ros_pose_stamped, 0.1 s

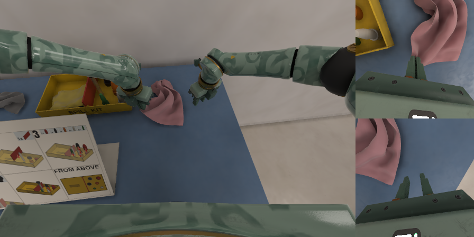R 534 -88 72, 14 11 -98, 58 -81 -1, 28. L 499 141 80, 14 -4 -99, -33 -95 -1, 2. Base. Head 0 57. Camera 111 0 593, 54 0 -84, 0 -100 0
right_pose: {position: {x: 0.5345, y: -0.0882, z: 0.0716}, orientation: {x: -0.948, y: -0.304, z: -0.085, w: 0.033}}
right_gripper: {position: 0.0280}
left_pose: {position: {x: 0.4992, y: 0.1409, z: 0.0802}, orientation: {x: 0.983, y: -0.165, z: 0.075, w: 0.008}}
left_gripper: {position: 0.0020}
base: {forward: 0.0000, left: 0.0000, turn_left: 0.000}
head: {pan: -0.001, tilt: 0.998}

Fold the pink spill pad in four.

right_pose: {position: {x: 0.5307, y: -0.0865, z: 0.0719}, orientation: {x: -0.946, y: -0.316, z: -0.073, w: 0.031}}
left_pose: {position: {x: 0.4942, y: 0.1450, z: 0.0811}, orientation: {x: 0.984, y: -0.162, z: 0.067, w: 0.006}}
left_gripper: {position: 0.0030}
base: {forward: 0.0000, left: -0.0002, turn_left: 0.000}
